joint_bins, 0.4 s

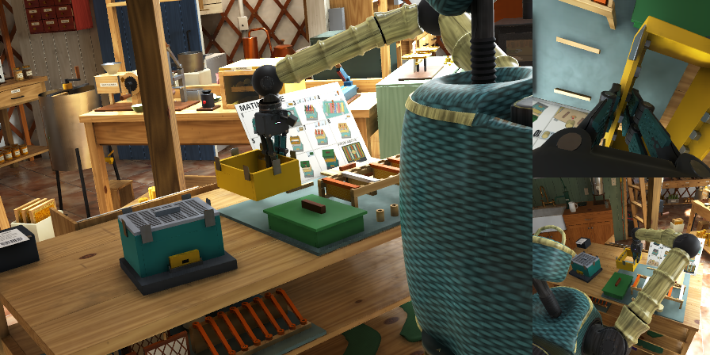R joints 122 25 53 90 -60 -71 53, 811 -83 136, 1 -1 -100, 5 100 -1, 14. Torso joints 596. Base. Camera -737 1053 654, 78 -56 -28, -60 -79 -10

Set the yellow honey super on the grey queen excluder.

144 112 133 130 146 123 183 0 129 128 128 128
